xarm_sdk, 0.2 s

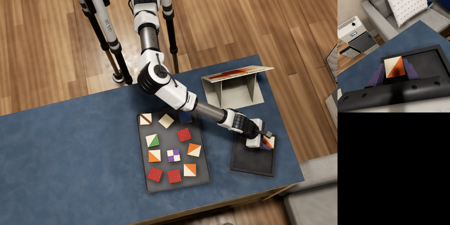R 910 105 36, 47 46 -76, 69 -72 -1, 49. Base. Camera 1032 -360 1433, -32 14 -94, 58 81 -7
arm.set_servo_cartesian([909.9, 104.7, 35.5, -179.5, -40.8, 43.4])
arm.set_gripper_position(376)
base.move(0.0, 0.0, 0.0)

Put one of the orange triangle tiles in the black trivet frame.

arm.set_servo_cartesian([910.2, 106.2, 33.9, -179.6, -40.8, 43.4])
arm.set_gripper_position(469)
